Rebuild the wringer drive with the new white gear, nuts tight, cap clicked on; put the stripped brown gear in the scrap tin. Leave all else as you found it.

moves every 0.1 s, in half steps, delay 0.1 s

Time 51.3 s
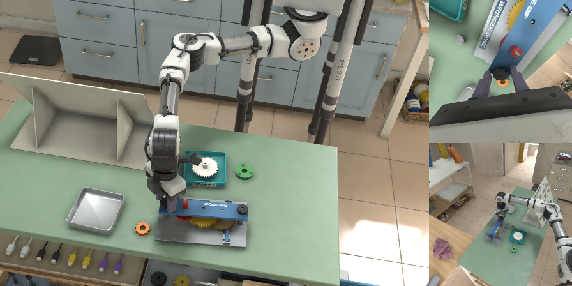C546 R482773450501600500555500417042e491713539

R500500500500622500500e501492503
R500500500500622500500
R500498500499622502500e500494500
R500500500499622502500
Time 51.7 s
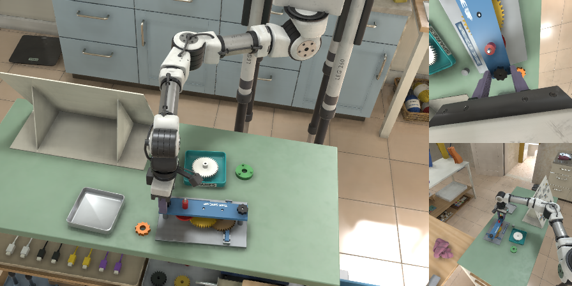C546 R482773450500600501474501403042e491712539

R500500500498622499500e499496502
R500502500498616499460
R500500500500576500460
R500502500500532500460
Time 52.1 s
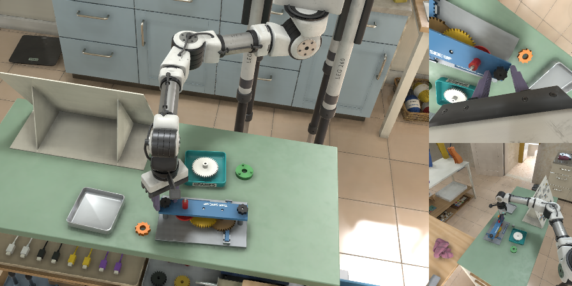C546 R482773450500600501412501452042e491712539

R500500500
R500500500500500500473
hold
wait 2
R500500500500452500500e501494503
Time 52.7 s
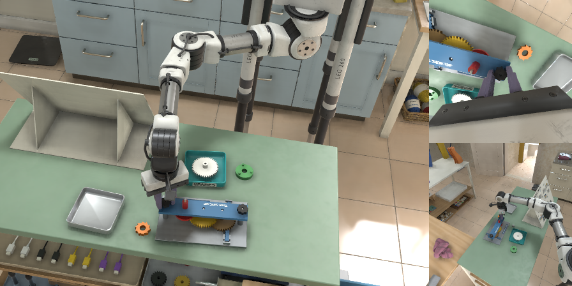C546 R482773450501600501410501457026e491712539

R500500500500406500500
R500500500500380500500e500500504
R500500500500378500500
R500500500500378500500
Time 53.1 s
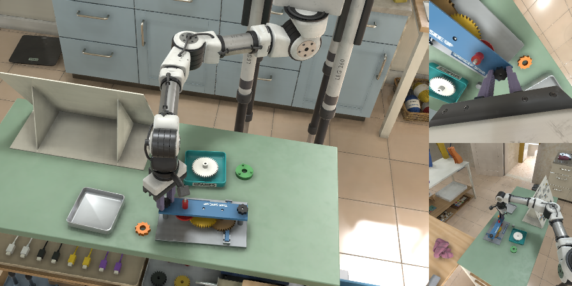C546 R482773450501600500442501419026e491712539

R500500500502378501500e501500498
R500500500502378501500
R500500500502376501500
R500500500502376501500e500504500
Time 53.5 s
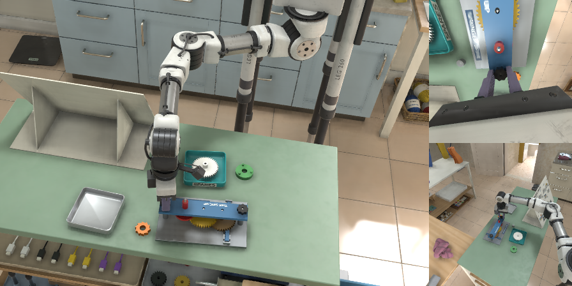C546 R482773450500600500522500403026e491712540

R500500500502378501500
R500500500502378501500e501494498
R500500500502378501500
R501500498502376501500
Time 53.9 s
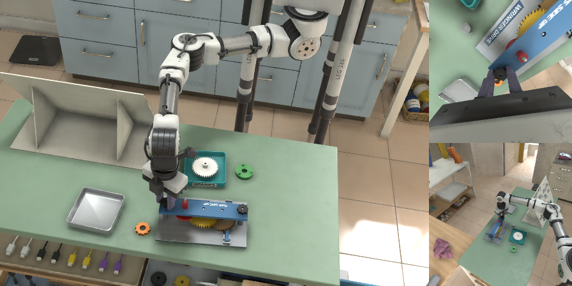C546 R482773450501600500588499452026e491713540

R501500498502376501500e501502494
R501500498502378501500
R501500498500378500500e501496503
R501500498500378500500
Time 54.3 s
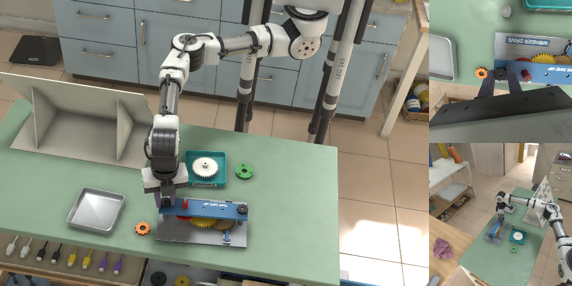C546 R482773450500600501594499534026e491714539

R501500498500376500500e500500500
R503500499500378500500
R503500499500378500500e499502497
R503500499503378499500
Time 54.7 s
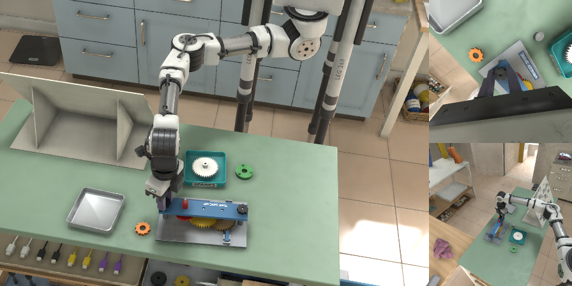C546 R482773450500600500537500593026e491714540

R503500499503376499500e502496497
R503500499502376501500
R502500501502376501500
R502500501502378501500e500502500
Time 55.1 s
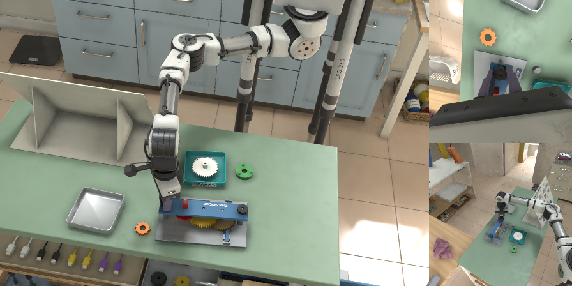C546 R482773450500600500455500589026e491714540

R502500501502386501516
R502500501502424501500
hold
hold
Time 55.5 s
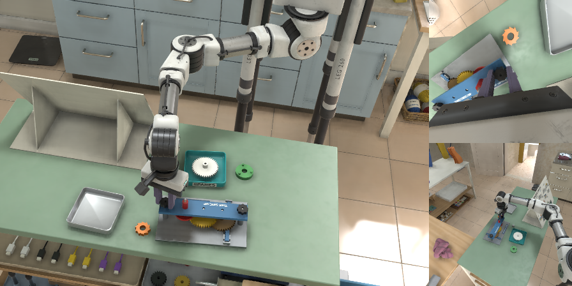C546 R482773450501600500407501536026e491715540

hold
hold
R500500500500500500500
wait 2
R500500500500548500500e501492503
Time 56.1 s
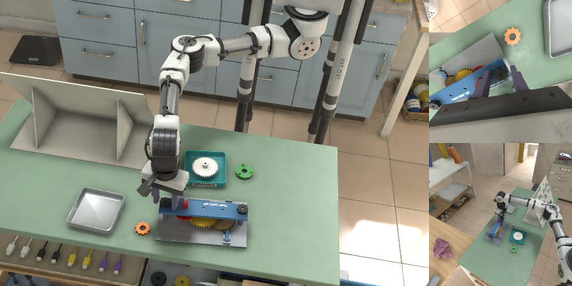C546 R482773450500600500406500533042e491715539

R500500500500594500500
R500500500500620500500
R500498500500622500500e501494498
R500500500500622500500
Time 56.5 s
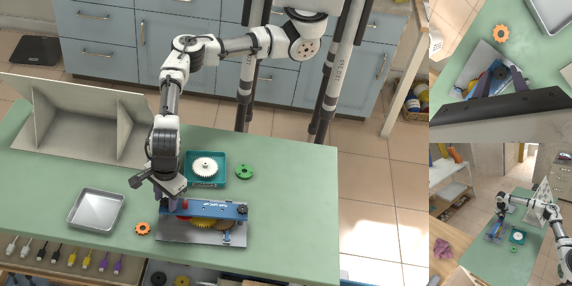C546 R482773450500600501434500575042e491715539

R500500500500622500500
R500502500500622500500e500500500
R500500500499622502500
R500500500499622502500e500494504
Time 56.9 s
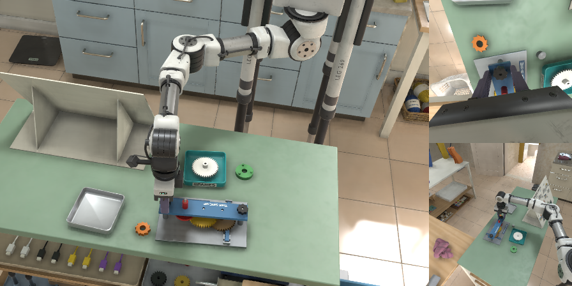C546 R482773450501600501512499599042e491714539

R500502500500624500500
R498500499500624500500e501498498
R500500500498622499500
R500500500499622502500e501492503
